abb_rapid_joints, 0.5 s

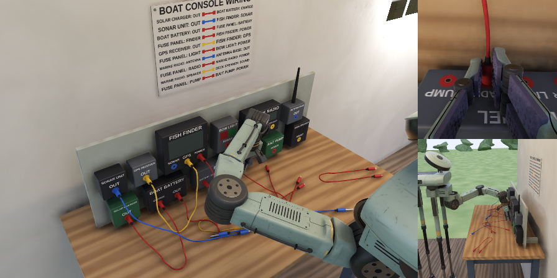R joints -45 101 85 104 -91 -86 -61, 767 -67 58, 22 0 -98, -1 100 0, 11. Torso joints 610. Base. Camera 52 596 853, 67 -48 -56, -58 -82 1
MoveAbsJ [-45.0,100.8,85.4,103.9,-90.6,-85.5,-60.5], vmax, fine, tool0;
g_MoveTo 11.3;
Set_torso [610.4];
Set_base [0.0,0.0,0.0];

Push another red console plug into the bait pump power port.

MoveAbsJ [-45.0,100.7,85.3,103.8,-91.2,-85.9,-60.3], vmax, fine, tool0;
g_MoveTo 22.5;
Set_base [-0.1,0.0,0.0];
